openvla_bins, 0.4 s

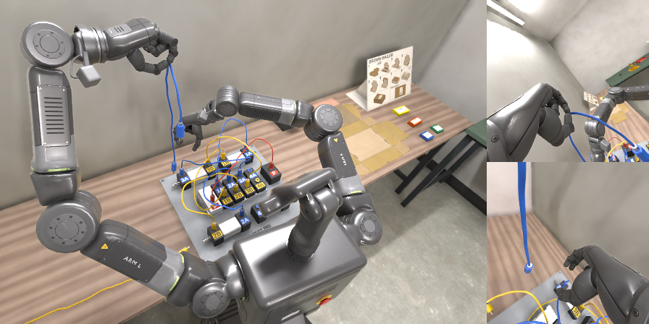R -190 -61 979, -23 81 54, -87 -42 24, 45, tips 15 16 124, 23 76 125, 7 77 125, -9 41 66, -21 39 60. L -154 -211 615, 45 22 86, -67 73 16, 0, tips 17 -38 107, 19 -52 108, 7 -45 63, -10 -43 56, -22 -42 51. Base. Camera 1863, 10 -64 -76

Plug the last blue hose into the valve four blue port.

128 128 128 128 128 128 120 128 128 128 128 128 128 128 128 128 128 128 128 128 128 128 128 128 128 128 128 128 1 128 128 128 128 128 128 128 128 128 128 128 128 128 128 128 128 128 128
